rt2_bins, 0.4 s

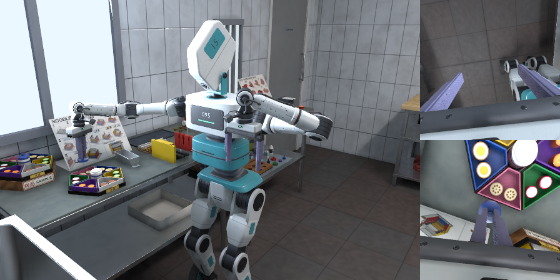R 474 -574 963, 1 -1 -100, 97 24 0, 13. L 300 319 1106, 0 0 -100, 0 -100 0, 128. Base. Camera 1336 1031 1626, -72 -61 -32, -65 76 0

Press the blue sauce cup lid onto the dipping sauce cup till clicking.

0 137 195 140 128 129 128 255 128 128 128 128 128 128 0 128 128 128
